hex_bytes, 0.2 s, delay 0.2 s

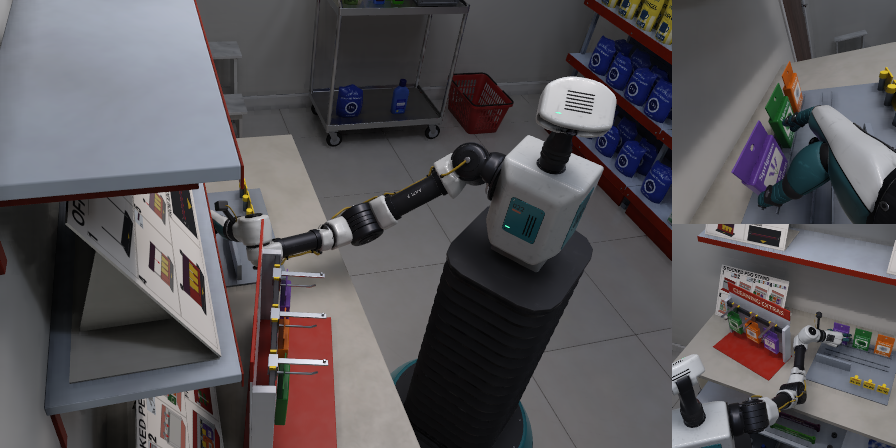R -286 1109 1212, -79 59 -18, -22 0 97, 96, tips 16 -10 124, 24 103 125, 6 104 125, -10 40 66, -22 39 59. Base. Camera 1226, 6 65 76, 100 -10 0

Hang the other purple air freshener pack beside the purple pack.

8217FF8D5800800800000800800800800800800800800800800800800800800800800800800
